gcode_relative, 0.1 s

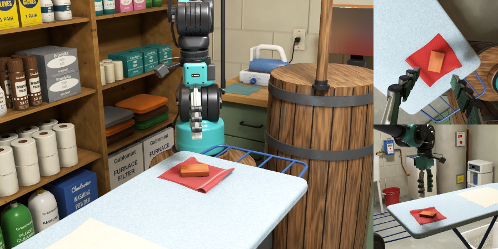R 311 366 1004, 0 0 -100, -15 -99 0, 69. Camera 526 1386 1374, -18 -93 -33, -98 19 -2

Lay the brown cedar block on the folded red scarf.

G91 G1 X0.3 Y0.1 Z2.4
